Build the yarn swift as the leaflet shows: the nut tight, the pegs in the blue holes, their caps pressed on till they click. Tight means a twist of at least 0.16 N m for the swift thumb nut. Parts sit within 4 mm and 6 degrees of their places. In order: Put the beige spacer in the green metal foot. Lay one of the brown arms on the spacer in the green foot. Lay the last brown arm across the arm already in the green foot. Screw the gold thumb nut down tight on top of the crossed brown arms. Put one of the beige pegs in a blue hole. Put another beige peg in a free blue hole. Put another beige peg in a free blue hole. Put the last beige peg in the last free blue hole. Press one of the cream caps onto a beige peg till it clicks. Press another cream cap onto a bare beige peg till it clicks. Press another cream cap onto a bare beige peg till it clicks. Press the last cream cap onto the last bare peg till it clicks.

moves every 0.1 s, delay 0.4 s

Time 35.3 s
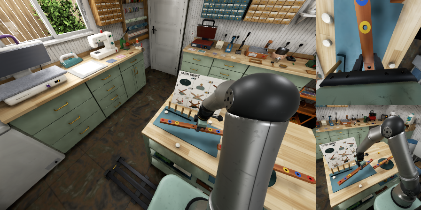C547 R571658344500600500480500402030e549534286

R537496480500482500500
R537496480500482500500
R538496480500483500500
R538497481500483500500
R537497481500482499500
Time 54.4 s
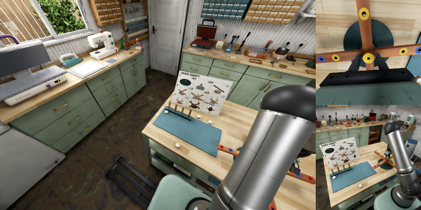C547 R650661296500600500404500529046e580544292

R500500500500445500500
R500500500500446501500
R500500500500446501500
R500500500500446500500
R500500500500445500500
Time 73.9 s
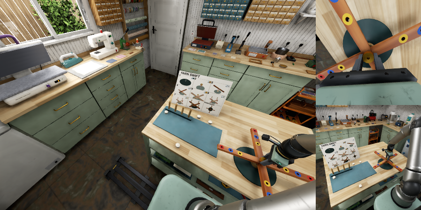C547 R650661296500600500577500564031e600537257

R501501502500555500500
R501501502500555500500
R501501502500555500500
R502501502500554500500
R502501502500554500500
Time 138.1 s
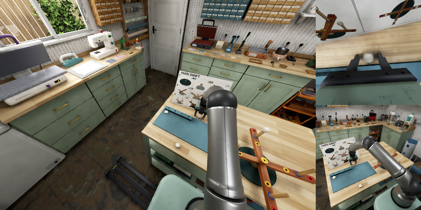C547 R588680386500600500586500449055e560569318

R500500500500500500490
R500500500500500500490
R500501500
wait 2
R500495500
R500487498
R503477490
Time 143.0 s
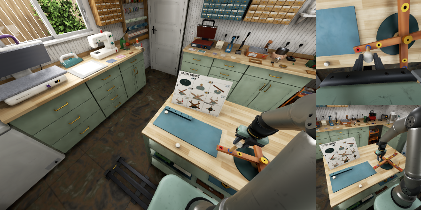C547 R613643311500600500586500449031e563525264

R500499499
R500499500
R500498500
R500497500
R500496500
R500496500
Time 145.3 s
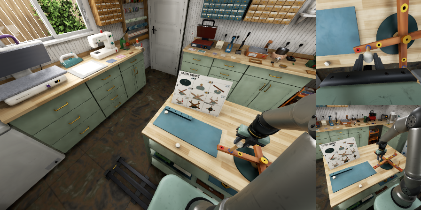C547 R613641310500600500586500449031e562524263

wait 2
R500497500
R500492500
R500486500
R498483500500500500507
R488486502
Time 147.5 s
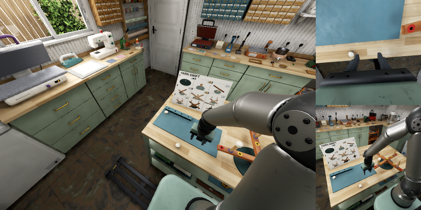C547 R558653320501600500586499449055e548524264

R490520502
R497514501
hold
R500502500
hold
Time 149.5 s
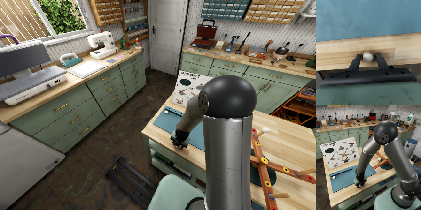C547 R536681324500600500586500449031e537538290

R500501500
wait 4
R500494500
R502487500
R513479497
R526473494
R537473491
R544476489
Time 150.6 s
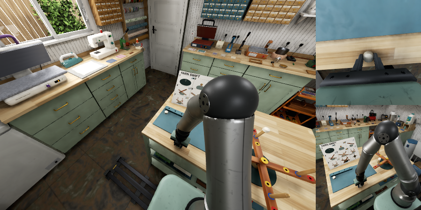C547 R536679323500600500586500449031e537537289

R548479488
R548480486
R548481485
R548482484
R547482481
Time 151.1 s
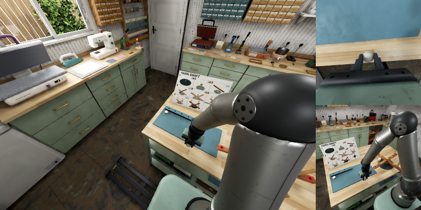C547 R557664319500600500586500449031e549528274

R545481480
R544481477
R544481475
R542481473
R540482470
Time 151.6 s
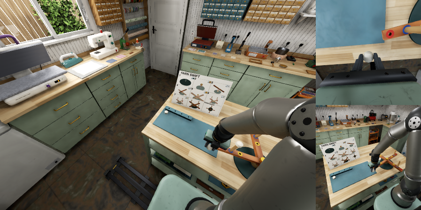C547 R583654310500600500586500449031e557523261

R538482468
R537482466
R535481464
R534482462
R533483462
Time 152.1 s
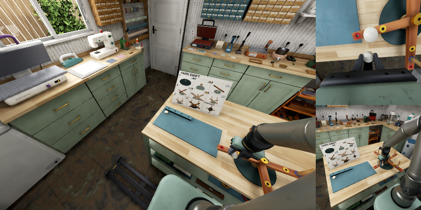C547 R604645296500600500586500449031e559521252

R531484461
R530486459
R529490459
R524499467
R517508476
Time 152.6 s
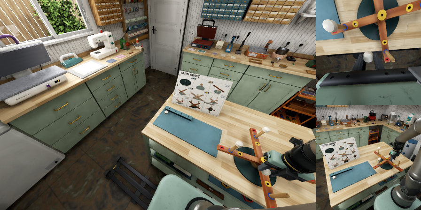C547 R625634273500600500586500449031e559520242

R509512487
R502511496
R500506500
R500502501
hold
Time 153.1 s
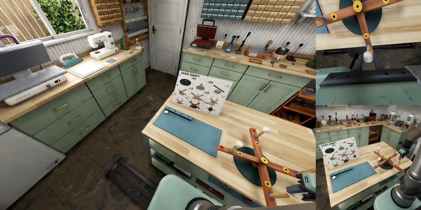C547 R636633258500600500586500449031e563521243

hold
R499503501
R498506501
R499507501
R500506500
R500506500
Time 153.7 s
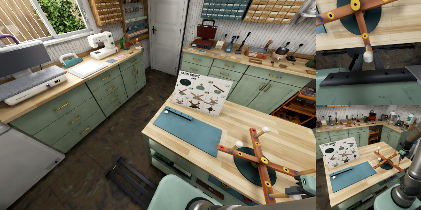C547 R636636258500600500586500449031e566521245

R500506500
R500506500
R500505500
R499504500
R500504500
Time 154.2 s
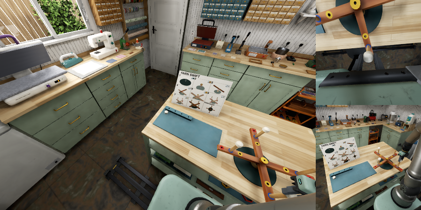C547 R635639258500600500586500449031e567522247

R500504500
R500504500
R500504500
R500505500
hold
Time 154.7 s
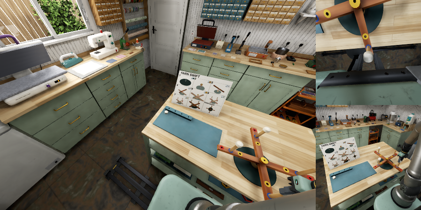C547 R635642258500600500586500449031e569522248

hold
R500502500
R500500500
R500499500
R500498500
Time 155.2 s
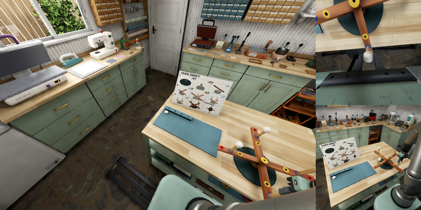C547 R636643258500600500586500449031e570523249

R500497500
R500497500
R500496500
R500496500
R500496500
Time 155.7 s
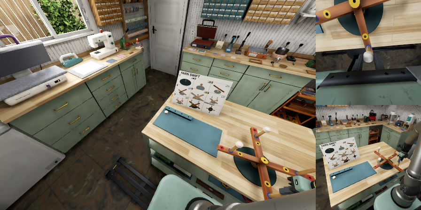C547 R635642258500600500586500449031e569522248

R500496500
R500497500
hold
hold
R500503500
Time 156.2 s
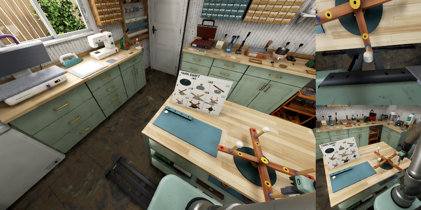C547 R635640258500600500586500449031e568522247

R500505500
R500505500
R499503500
hold
R500500500
hold
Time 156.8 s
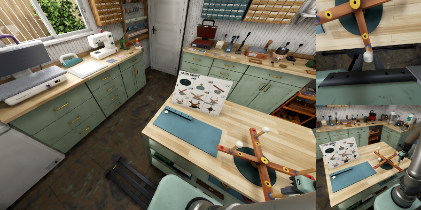C547 R635641258500600500586500449031e568522248

hold
R500500500500500500517
hold
hold
hold
hold
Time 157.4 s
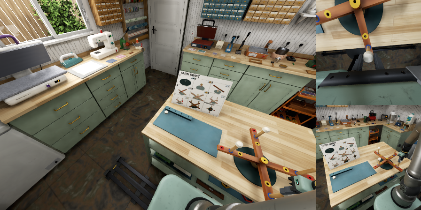C547 R635641258500600500586500449031e568522248

hold
R500497500
R500492500
R500486500
R499483501500500500507
R493482509
R485484518
R476491529
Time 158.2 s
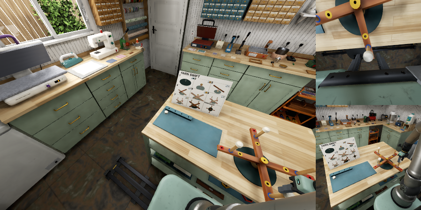C547 R635639258500600500586500449048e567522247

R470497538
R467502541
R466505541
R466506541
R466506541
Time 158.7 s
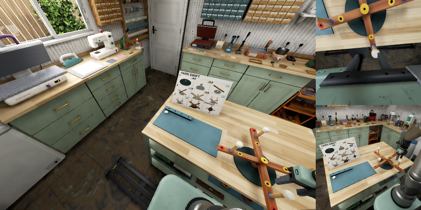C547 R627631268501600500586500449055e558520240

R466507541
R466507541
R467507541
R466507541
R466506541
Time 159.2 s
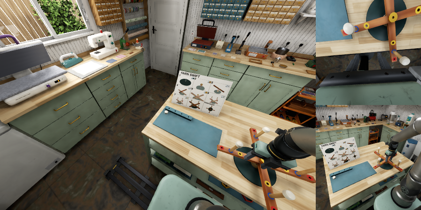C547 R610633288501600500586499449055e556520241

R466506541
R467507541
R467507541
R467507541e494507529
R466507541
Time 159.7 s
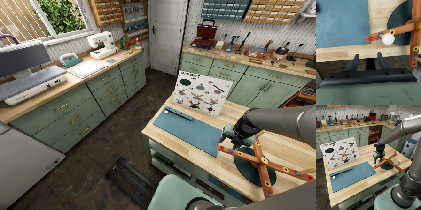C547 R591637311501600500586499449055e556521250

R466507541
R467506540
R467506540
R466507541
R466507541
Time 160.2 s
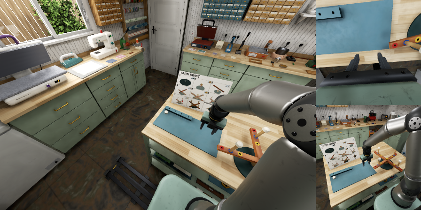C547 R572641333501600500586499449055e554525266

R466507541
R467507541
R467507541
R467507541
R467508540
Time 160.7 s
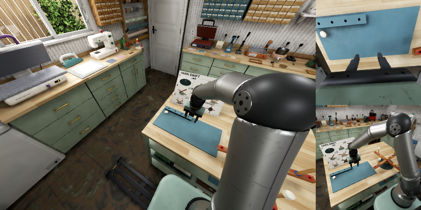C547 R552645357500600500586499449055e547534286

R467512540
R468516539
R471524536
R475530531
R483533520
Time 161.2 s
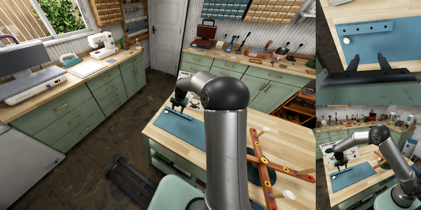C547 R535649377500600500586499449055e541545300

R492531510
R498522504
R500514501
R500507499
hold
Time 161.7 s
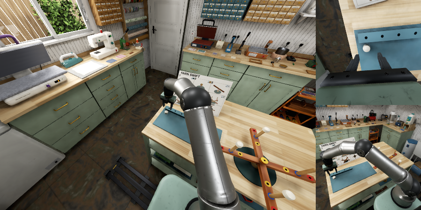C547 R520664395501600499586499449055e533566316

hold
hold
R501506501
R501513501
R501518501
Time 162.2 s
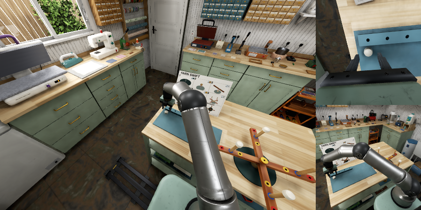C547 R519670396500600500586500449055e533568317

R500518500
R500514500
R500508500
R500503500
hold
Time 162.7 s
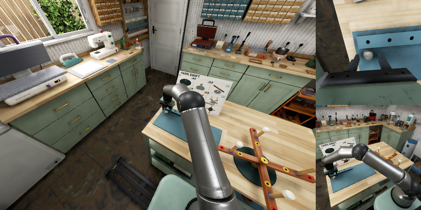C547 R520675396500600500586500449055e533571318

hold
R500500500500500500460
R500500500500500500460
R500500500500500500460
hold
hold
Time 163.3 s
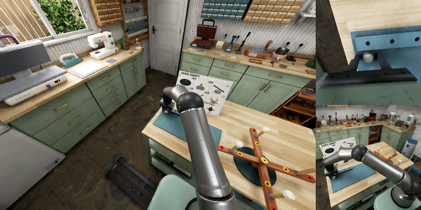C547 R520678396500600500586500449055e532573319

R500501500
R500502500
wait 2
R500495500
R501486499
R506473495
R514465490
R528470481
R539479474
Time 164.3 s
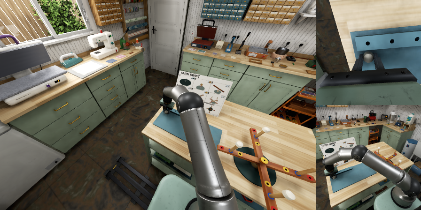C547 R520678396500600500586500449031e532573319

R543486470
R544488469
R544489468
R545489468
R545489468
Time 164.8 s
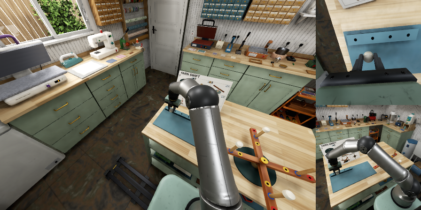C547 R531664388500600500586500449031e539558311

R545490469
R544490469
R545489469
R545489469
R544489469
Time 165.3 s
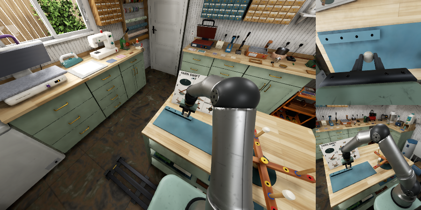C547 R556657371500600501586500449031e551544299

R544489469
R545490468
R545490468
R544489469
R545489469
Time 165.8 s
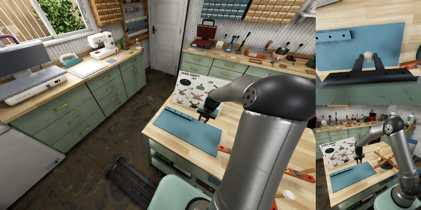C547 R581651354500600500586500449031e561535287

R545490469
R545490469
R544489468
R545489468
R545489469
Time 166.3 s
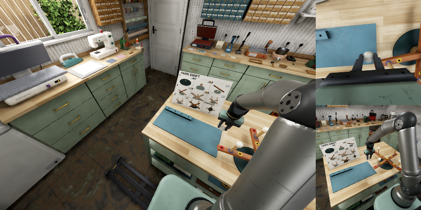C547 R606645337500600500586500449031e569531276

R544490469
R545490469
R545489469
R545489469500500500500
R545490469e517506497
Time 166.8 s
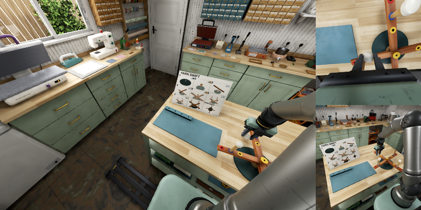C547 R631640320500600500586500449031e576530268

R545490469
R544490469
R544491468
R545494468
R544497470
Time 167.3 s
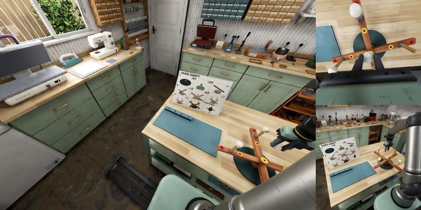C547 R656634303500600500586500449031e586532265

R536505475
R525513482
R512514492
R504511498
R500507500
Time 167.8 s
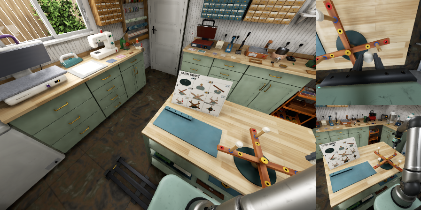C547 R680630286500600500586501449031e599538262

hold
hold
hold
R500502501
R500505501
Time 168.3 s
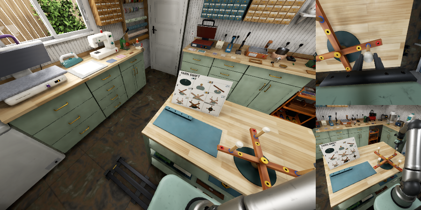C547 R687636281500600500586500449031e606543262

R500506501
R500506500
R500506500
R500506500
R500506500
R500505500
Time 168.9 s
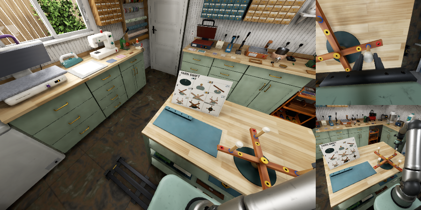C547 R687637282500600500586500449031e606543262

R500504500
R500504500
R500505500
R500505500
R499504500
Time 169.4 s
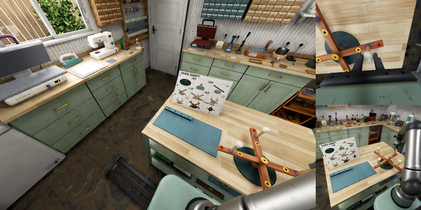C547 R687641282500600500586500449031e607544263

R499504500
hold
hold
R500501500
R500500500
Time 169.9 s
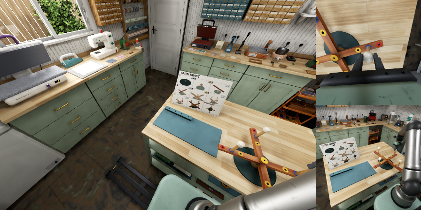C547 R687642282500600500586500449031e608545263

R500498500
R500497500
R500497500
R500497500
R500496500
R500496500
